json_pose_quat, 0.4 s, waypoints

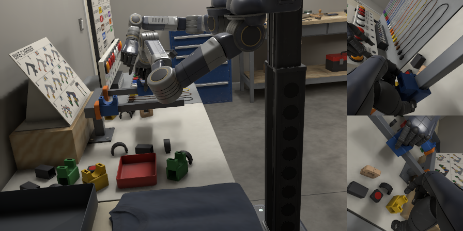R 502 -326 200, 25 0 -97, 0 100 0, 39, tips 15 10 124, 15 84 126, 6 44 74, -10 40 66, -22 39 59. L 431 -135 164, 24 0 -97, -1 100 -1, 23, tips 15 -19 124, 15 -70 126, 7 -45 63, -10 -42 56, -22 -42 51. Base. Camera 353 1363 560, -2 -94 -34, -100 5 -8
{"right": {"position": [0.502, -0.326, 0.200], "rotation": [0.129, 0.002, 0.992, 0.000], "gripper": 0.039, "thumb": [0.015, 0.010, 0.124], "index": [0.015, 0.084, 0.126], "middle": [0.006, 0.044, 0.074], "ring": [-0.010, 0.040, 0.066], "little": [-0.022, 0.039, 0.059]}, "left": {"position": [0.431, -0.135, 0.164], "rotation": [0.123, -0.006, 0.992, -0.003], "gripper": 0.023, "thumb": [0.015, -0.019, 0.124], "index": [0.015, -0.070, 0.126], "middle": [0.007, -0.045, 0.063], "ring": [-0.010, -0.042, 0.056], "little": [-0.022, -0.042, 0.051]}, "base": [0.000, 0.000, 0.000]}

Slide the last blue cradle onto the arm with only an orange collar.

{"right": {"rotation": [0.125, 0.002, 0.992, 0.001], "middle": [0.006, 0.044, 0.073], "little": [-0.021, 0.039, 0.059]}, "left": {"position": [0.522, -0.135, 0.165], "rotation": [0.126, -0.007, 0.992, -0.004], "gripper": 0.008, "thumb": [0.016, -0.041, 0.119], "index": [0.018, -0.049, 0.120], "ring": [-0.011, -0.042, 0.056], "little": [-0.021, -0.041, 0.051]}}
